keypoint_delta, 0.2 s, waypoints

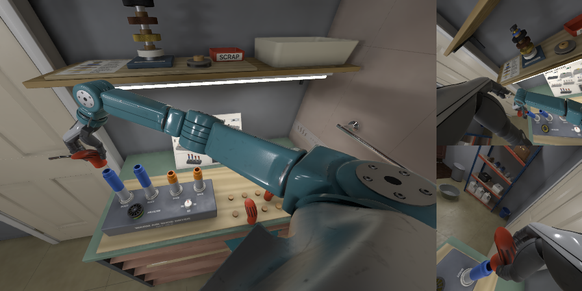R -408 334 343, 0 100 0, -100 0 -2, 33, tips 15 21 124, 21 69 125, 4 68 125. L -192 -52 247, 0 100 0, 67 0 -74, 96, tips 15 12 123, 21 -106 124, 4 -106 125. Base. Camera 679, 0 64 77, 100 0 0

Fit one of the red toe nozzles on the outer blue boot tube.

R502519504483501495515501496t503531490i499479494m500489496 L500500500 B500500500
